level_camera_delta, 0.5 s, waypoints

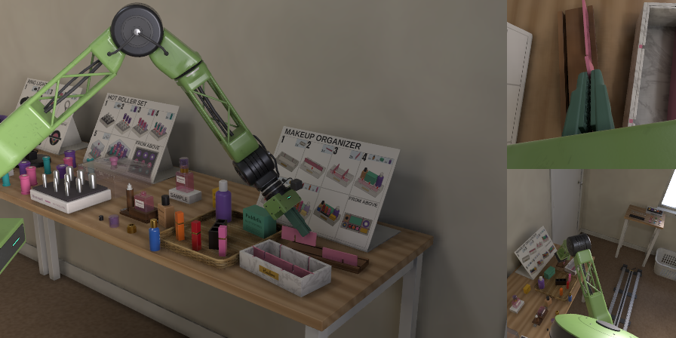R 147 675 1518, 61 72 -33, -44 -3 -90, 3. Base. Camera 745, 0 31 95, 100 0 0

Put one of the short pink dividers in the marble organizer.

R464468490506446518497 B500500500
